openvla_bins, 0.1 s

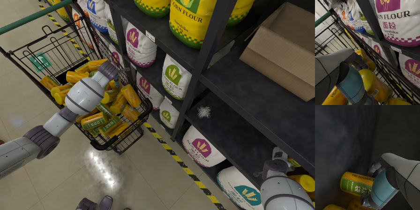R 703 296 862, 83 42 37, 22 -85 48, 52, tips 21 24 153, 29 95 154, 6 97 154. L -280 -173 1069, -1 45 89, 42 81 -40, 96, tips 21 1 153, 30 -116 155, 6 -116 154. Base. Camera 1675, 2 -46 -89

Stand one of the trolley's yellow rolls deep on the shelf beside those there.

128 128 128 128 128 128 79 128 128 128 128 128 128 128 128 128 128 128 129 128 128 128 208 128 128 128 128 128 128 128 128 128 128 128 128
